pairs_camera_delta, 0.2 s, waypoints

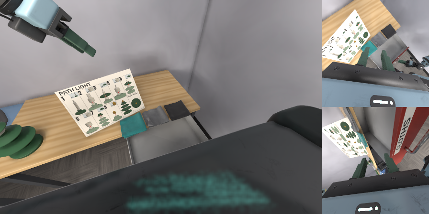R 107 297 529, -78 -13 62, 19 89 42, 50. L -206 -157 291, 28 18 94, 87 38 -32, 35. Base. Head -17 49. Camera 1433, 0 -66 -75

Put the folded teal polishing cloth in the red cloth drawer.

R: position x=-31 y=-17 z=+8 rotation rx=+0.0 ry=+2.1 rz=+0.8 | L: position x=+0 y=+0 z=+0 rotation rx=+0.1 ry=+0.0 rz=+0.0 | base forward=+0 left=+0 turn_left=+0.0 | head pan=+0.1 tilt=-0.1
